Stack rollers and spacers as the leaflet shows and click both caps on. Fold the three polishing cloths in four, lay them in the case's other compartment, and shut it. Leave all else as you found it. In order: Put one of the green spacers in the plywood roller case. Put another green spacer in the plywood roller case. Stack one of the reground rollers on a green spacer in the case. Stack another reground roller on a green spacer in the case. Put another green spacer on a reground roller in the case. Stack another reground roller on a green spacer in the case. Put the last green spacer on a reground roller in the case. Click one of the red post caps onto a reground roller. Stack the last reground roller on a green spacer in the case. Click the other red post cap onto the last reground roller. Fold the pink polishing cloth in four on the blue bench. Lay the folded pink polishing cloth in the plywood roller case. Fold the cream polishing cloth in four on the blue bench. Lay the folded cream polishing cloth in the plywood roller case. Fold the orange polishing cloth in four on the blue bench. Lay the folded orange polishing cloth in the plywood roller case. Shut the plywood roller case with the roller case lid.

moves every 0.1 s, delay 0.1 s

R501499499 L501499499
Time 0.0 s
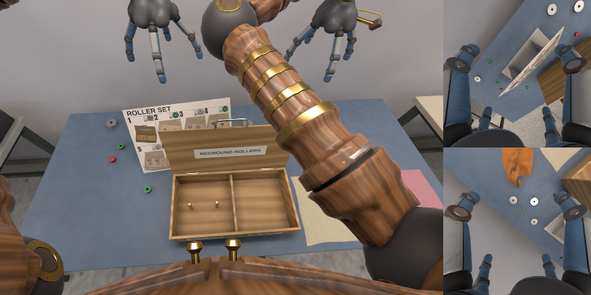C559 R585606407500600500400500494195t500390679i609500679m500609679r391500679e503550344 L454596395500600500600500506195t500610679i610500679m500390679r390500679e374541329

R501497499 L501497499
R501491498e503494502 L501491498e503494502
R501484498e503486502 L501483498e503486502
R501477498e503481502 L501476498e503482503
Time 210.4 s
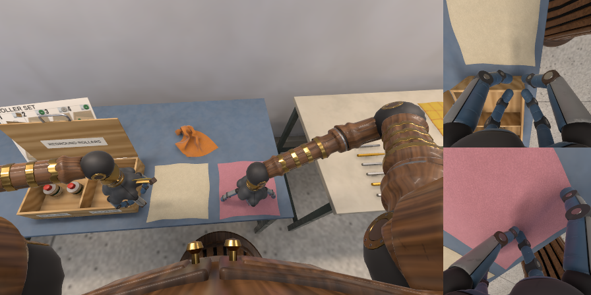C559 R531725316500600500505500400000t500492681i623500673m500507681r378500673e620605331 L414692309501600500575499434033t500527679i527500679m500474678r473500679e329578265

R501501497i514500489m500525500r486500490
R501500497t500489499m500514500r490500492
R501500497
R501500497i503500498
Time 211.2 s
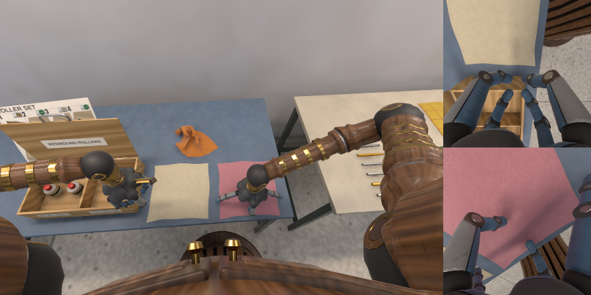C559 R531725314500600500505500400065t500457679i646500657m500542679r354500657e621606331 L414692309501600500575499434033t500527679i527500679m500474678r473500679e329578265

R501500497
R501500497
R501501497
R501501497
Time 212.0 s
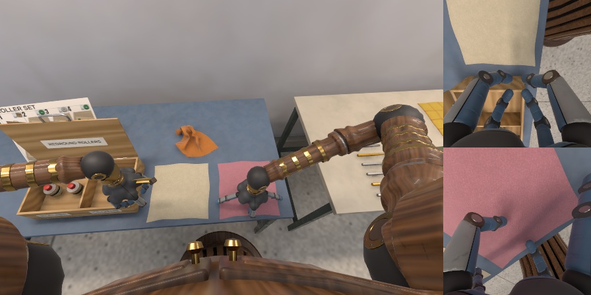C559 R531726312500600500505500400065t500457679i646500657m500542679r354500657e621606330 L414692309501600500575499434033t500527679i527500679m500474678r473500679e329578265

R501500497
R501501497
R500501497
R500500497
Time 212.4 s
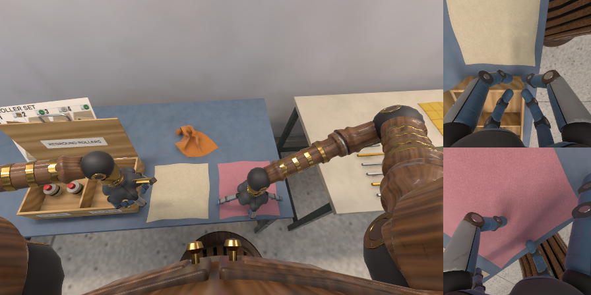C559 R531726311500600500505500400065t500457679i646500657m500542679r354500657e621607330 L414692309501600500575499434033t500527679i527500679m500474678r473500679e329578265

hold
hold
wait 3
R501500499
R501502499
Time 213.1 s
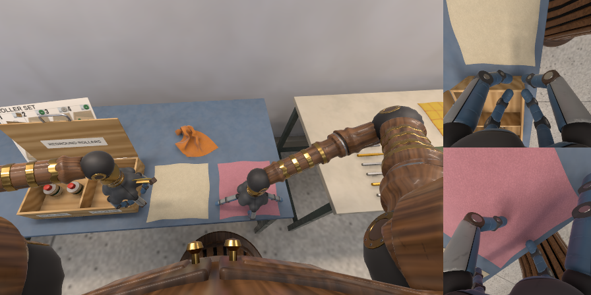C559 R531726310500600500505500400065t500457679i646500657m500542679r354500657e621607330 L414692309501600500575499434033t500527679i527500679m500474678r473500679e329578265

R501503499
R501503499
R501503500
R501503500
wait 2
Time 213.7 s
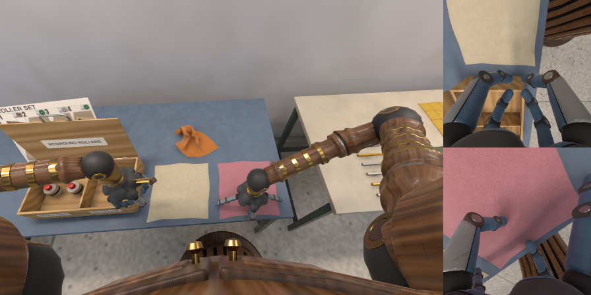C559 R531727311500600500505500400065t500458679i646500657m500542679r354500657e621608330 L414692309501600500575499434033t500527679i527500679m500474678r473500679e329578265

hold
Rm499501500
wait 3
Rm499501501
hold
R501503499
hold
hold
Rt500502500m500498500
Rt500507498i497500502m500490497r505500504
Rt500512496i493500506m500483494r508500506
Rt500512495i492500506m500483493r508500506
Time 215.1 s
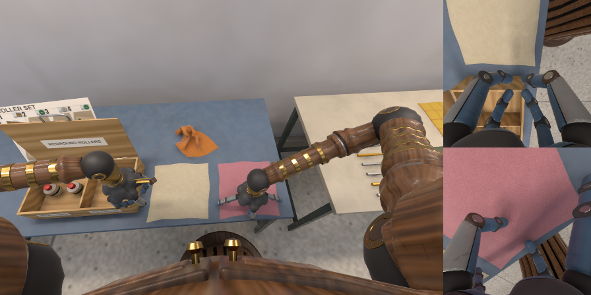C559 R531727311500600500505500400055t500462677i644500659m500537677r356500659e620608330 L414692309501600500575499434033t500527679i527500679m500474678r473500679e329578265

Rt500506498i492500506m500492497r508500506
Rt500489504i506500495m500513505r494500496
Rt500489505m500515507r493500495
Rr492500493
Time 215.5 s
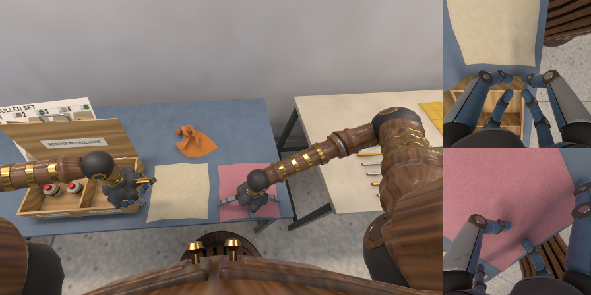C559 R531728310500600500505500400045t500467676i641500661m500532675r359500662e620608330 L414692309501600500575499434033t500527679i527500679m500474678r473500679e329578265

Rt500493503i502500498r497500497
Rt500495502m500504502
Rt500500501i499500501m500499500r501500501
Rt500503499i494500505m500494498r506500505
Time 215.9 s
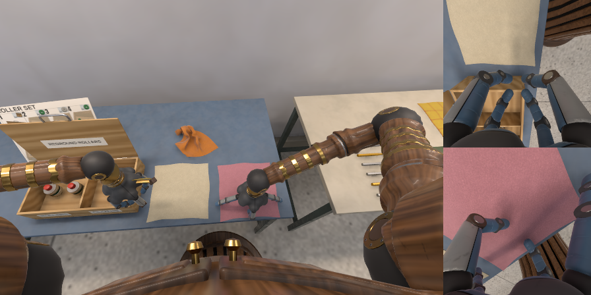C559 R531727310500600500505500400051t500464677i645500658m500535677r354500658e620608330 L414692309501600500575499434033t500527679i527500679m500474678r473500679e329578265

Rt500504499i493500506r508500506
Rt500504499i492500506m500494498r508500506
Rt500503500i492500506m500495499r508500506
Rt500503499i492500506m500494498r508500505
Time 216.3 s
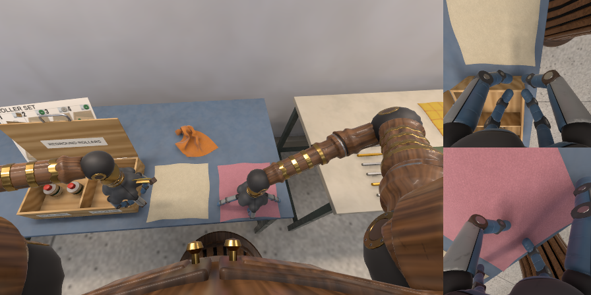C559 R531727311500600500505500400041t500469676i638500664m500529675r363500664e620608330 L414692309501600500575499434033t500527679i527500679m500474678r473500679e329578265

Rt500503499i492500505m500495499r508500505
Rt500493503i512500491m500509504r490500492
Rt500491505i513500489r488500492
Rt500489505i513500490
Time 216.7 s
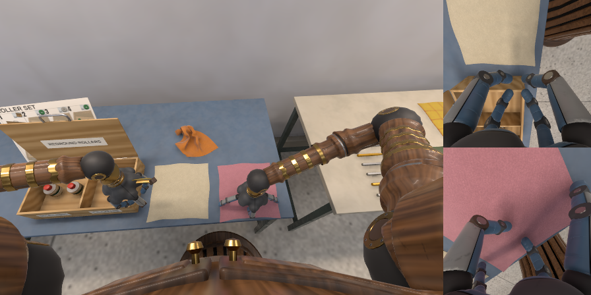C559 R531727310500600500505500400039t500470676i638500664m500529676r364500665e620608330 L414692309501600500575499434033t500527679i527500679m500474678r473500679e329578265

Rt500490504m500507502r494500496
Rt500490503i505500496m500506502r497500497
R501500500t500491503i502500498
Rt500491504m500505503
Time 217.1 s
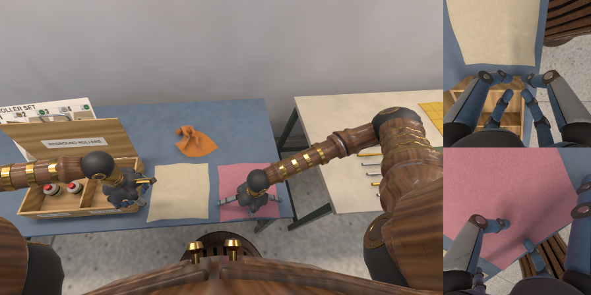C559 R531727310500600500505500400050t500465678i645500658m500534678r355500659e620608330 L414692309501600500575499434033t500527679i527500679m500474678r473500679e329578265

Ri502500498m500504502
hold
Rr499500500
Rt500496501
R501503500501500500500
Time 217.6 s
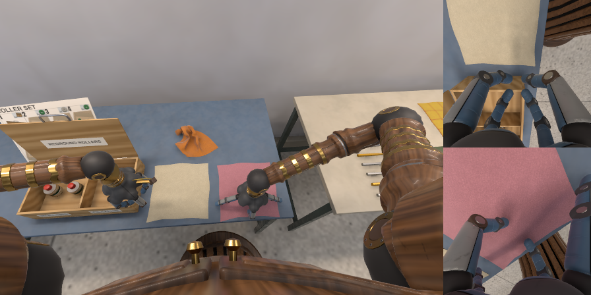C559 R531727310500600501505500400055t500462680i644500659m500537679r354500657e621608330 L414692309501600500575499434033t500527679i527500679m500474678r473500679e329578265

Rt500497501m499503501
R501503500501500500500t500497501
R501503500502500500500
Rt500498500
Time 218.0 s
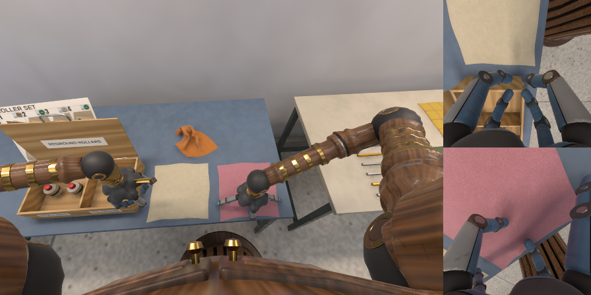C559 R531727310500600501505501400055t500462680i644500659m500536679r354500657e620608330 L414692309501600500575499434033t500527679i527500679m500474678r473500679e329578265

Rt500499500
Rt500500499
R501503500t500501500
Rt500502500
Rt500503500
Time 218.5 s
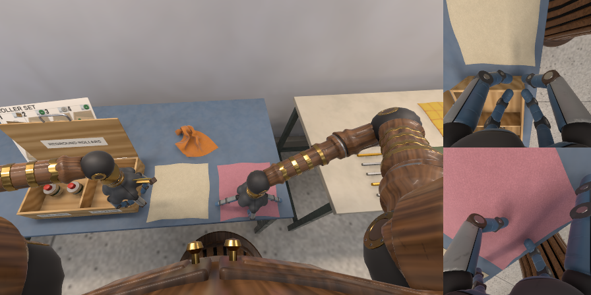C559 R531727310500600502505502400055t500461679i644500659m500536678r354500657e620608330 L414692309501600500575499434033t500527679i527500679m500474678r473500679e329578265

Rt500502499
Rt500502499
Rt500504499i502500498m499500501
Rt500505499i501500499m499496499
Rt500511496i498500502m500485494r504500503
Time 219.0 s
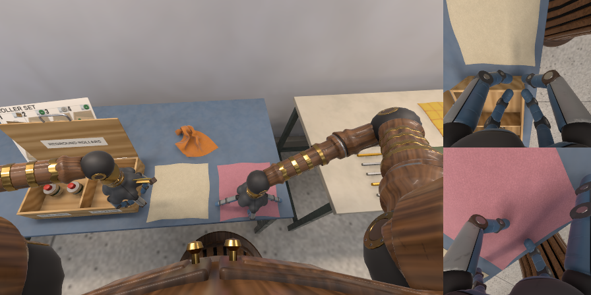C559 R531727310500600502505502400050t500466679i644500659m500536678r354500657e620608330 L414692309501600500575499434033t500527679i527500679m500474678r473500679e329578265

Rt500499500i502500498m500501500r501500500
Rt500505498i501500499m500494498r502500502
R501500499t500508496i497500502m500489495r507500506
Rt500510496i493500506m500487495r508500506
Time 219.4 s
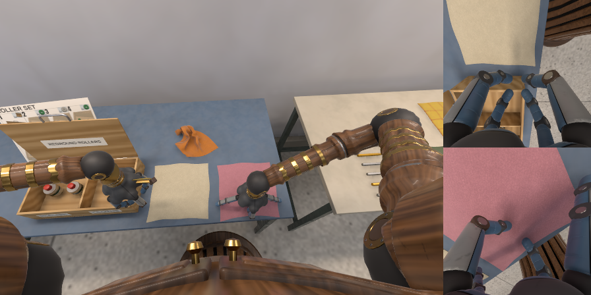C559 R531727310500600503505503400036t500472676i643500661m500528675r356500659e620609329 L414692309501600500575499434033t500527679i527500679m500474678r473500679e329578265

Rt500493503i505500496m500508504r497500497
Rt500490506m500513507
Rt500491505i506500495m500512506
Rt500497502i503500497m500504503
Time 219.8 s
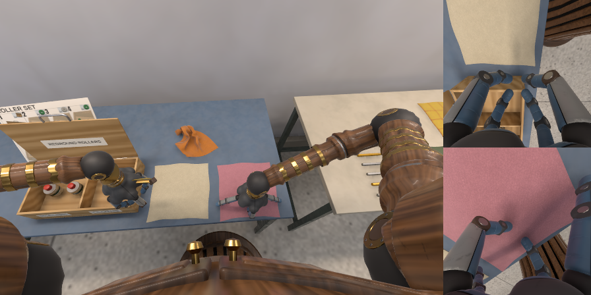C559 R531727310500600503505503400035t500472677i644500659m500527676r356500659e620609329 L414692309501600500575499434033t500527679i527500679m500474678r473500679e329578265

Rt500502499m500497500r501500501
Rt500508497i496500503m500490496r507500506
Rt500514493i494500505m500483491
Ri493500506m500484492r508500506
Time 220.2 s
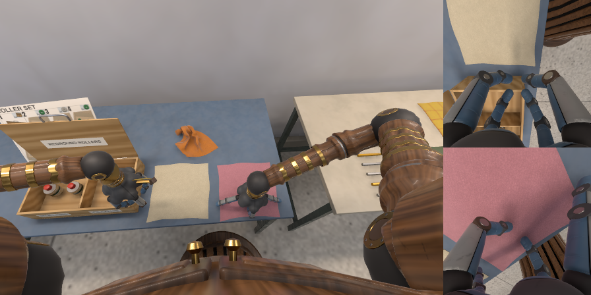C559 R531727310500600503505503400026t500476676i640500663m500521675r358500661e620609329 L414692309501600500575499434033t500527679i527500679m500474678r473500679e329578265

Rt500492504i503500497m500510506r495500496
Rt500488507i506500495
Ri508500493m500516508
Rt500495503i508500493r498500498
